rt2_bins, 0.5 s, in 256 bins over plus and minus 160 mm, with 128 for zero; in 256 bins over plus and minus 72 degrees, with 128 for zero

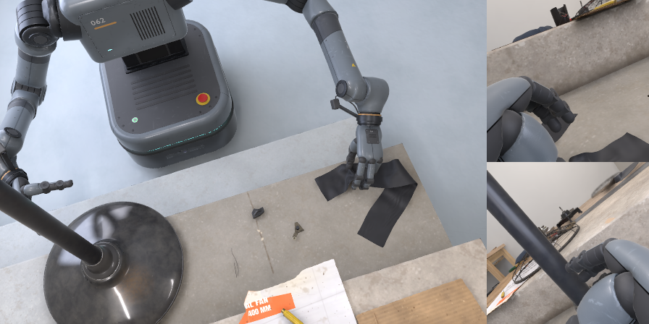R 542 -269 221, 35 92 -18, 94 -34 9, 96, tips 17 -13 122, 29 106 124, 6 107 125, -18 107 121. L 624 449 51, 32 -38 -87, -93 7 -37, 62, tips 16 -7 123, 27 -85 125, 6 -86 125, -13 -40 67. Camera 1102 163 1302, -44 1 -90, 27 95 -12

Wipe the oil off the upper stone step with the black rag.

0 128 128 128 128 128 128 0 128 128 128 128 128 128 128 128 128 128 128 128 102 139 179 130 124 131 89 128 128 128 128 128 128 128 128 128 128 128 128
